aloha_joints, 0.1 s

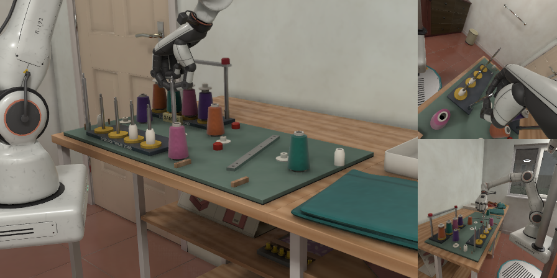R joints -27 16 96 5 99 -145, 425 325 167, -1 -1 -100, -67 74 0, 0, tips 24 51 154, 26 81 156, 9 62 103, -14 57 92, -30 56 83. Torso joints 424. Base. Camera 281 -1173 466, 15 95 -28, 99 -16 -3
[-0.475, 0.279, 1.669, 0.092, 1.723, -2.523, 0.00, 0.024, 0.051, 0.154, 0.026, 0.081, 0.156, 0.009, 0.062, 0.103, -0.014, 0.057, 0.092, -0.030, 0.056, 0.083, 0.424, 0.000, 0.000, 0.000]

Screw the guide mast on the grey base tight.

[-0.444, 0.115, 1.874, 0.317, 1.366, -2.113, 0.00, 0.025, 0.056, 0.153, 0.027, 0.079, 0.154, 0.009, 0.062, 0.098, -0.014, 0.057, 0.088, -0.029, 0.057, 0.079, 0.424, 0.000, 0.000, 0.000]
